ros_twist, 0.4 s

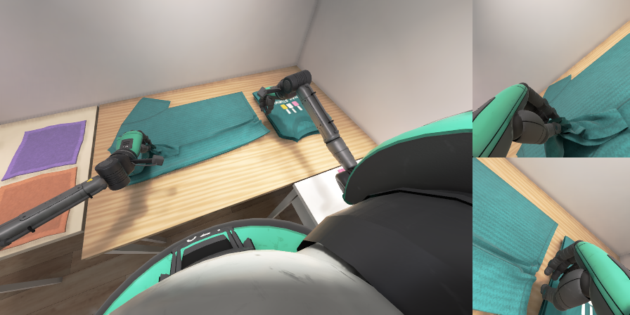R 536 -330 100, 0 0 -100, 100 1 0, 14, tips 15 33 124, 21 63 125, 4 62 125, -13 63 122, -28 65 109. L 527 164 83, 45 -6 -89, -88 11 -46, 0, tips 16 -39 125, 21 -54 126, 3 -48 126, -13 -47 122, -28 -49 109. Base. Head -20 56. Camera 86 -24 573, 49 -19 -85, -34 -94 2

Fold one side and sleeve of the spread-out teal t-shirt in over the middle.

right_twist: {linear: {x: -0.009, y: 0.008, z: -0.058}, angular: {x: 0.00, y: 0.00, z: 0.00}}
right_gripper: {position: 0.012}
right_thumb: {thumb_x: 0.000, thumb_y: -0.008, thumb_z: 0.003}
right_index: {index_x: 0.000, index_y: 0.002, index_z: 0.000}
right_middle: {middle_x: 0.000, middle_y: 0.000, middle_z: -0.001}
right_ring: {ring_x: 0.000, ring_y: 0.000, ring_z: 0.000}
right_little: {little_x: 0.000, little_y: 0.000, little_z: 0.000}
left_twist: {linear: {x: 0.042, y: 0.025, z: 0.014}, angular: {x: 0.02, y: 0.35, z: 0.14}}
left_gripper: {position: 0.000}
left_thumb: {thumb_x: 0.000, thumb_y: 0.000, thumb_z: 0.000}
left_index: {index_x: 0.000, index_y: 0.000, index_z: 0.000}
left_middle: {middle_x: 0.000, middle_y: 0.000, middle_z: 0.000}
left_ring: {ring_x: 0.000, ring_y: 0.000, ring_z: 0.000}
left_little: {little_x: 0.000, little_y: 0.000, little_z: 0.000}
cmd_vel: {linear: {x: 0.000, y: 0.000}, angular: {z: 0.000}}
head: {pan: 0.00, tilt: 0.00}
